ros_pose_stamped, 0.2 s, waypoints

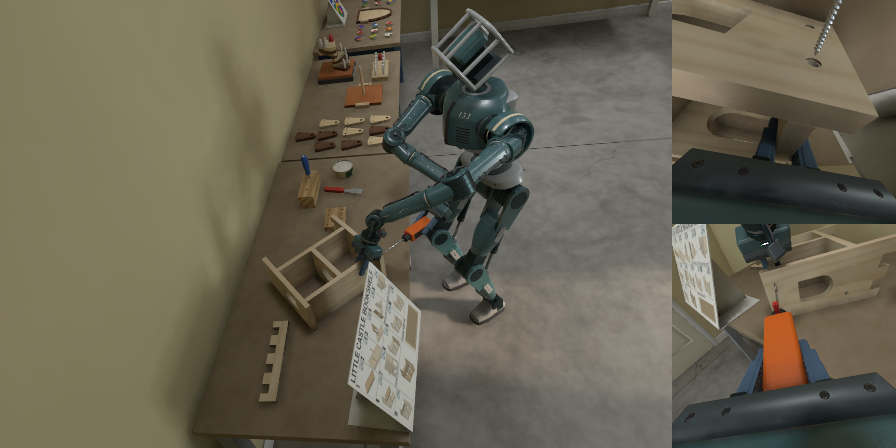R 396 174 107, 88 18 -44, 20 -98 0, 42. L 686 235 105, 49 10 -87, -21 98 0, 18. Base. Camera 1013 1298 1386, -19 -71 -68, -90 40 -17
right_pose: {position: {x: 0.3963, y: 0.1737, z: 0.1069}, orientation: {x: -0.845, y: -0.086, z: -0.526, w: 0.054}}
right_gripper: {position: 0.0419}
left_pose: {position: {x: 0.6862, y: 0.2353, z: 0.1053}, orientation: {x: -0.103, y: 0.961, z: 0.027, w: 0.256}}
left_gripper: {position: 0.0179}
base: {forward: 0.0000, left: 0.0000, turn_left: 0.000}

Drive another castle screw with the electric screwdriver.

right_pose: {position: {x: 0.3990, y: 0.1747, z: 0.1069}, orientation: {x: -0.843, y: -0.087, z: -0.527, w: 0.054}}
right_gripper: {position: 0.0322}
left_pose: {position: {x: 0.6866, y: 0.2352, z: 0.1054}, orientation: {x: -0.104, y: 0.960, z: 0.023, w: 0.260}}
left_gripper: {position: 0.0012}
base: {forward: 0.0000, left: -0.0003, turn_left: 0.001}
